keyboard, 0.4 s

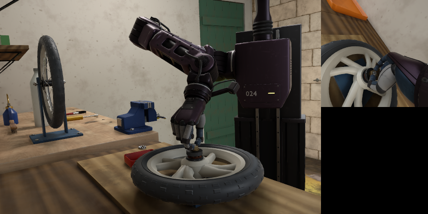R 65 172 571, 0 100 1, -58 1 -82, 5, tips 15 26 90, 15 52 92, 5 36 56, -8 34 51, -18 34 46. Base. Camera 278, -1 12 99, 100 6 0

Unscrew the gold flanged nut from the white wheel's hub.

> s1 q38 x5 middle 0 1 -1 ring 0 0 -3 little 0 0 -2
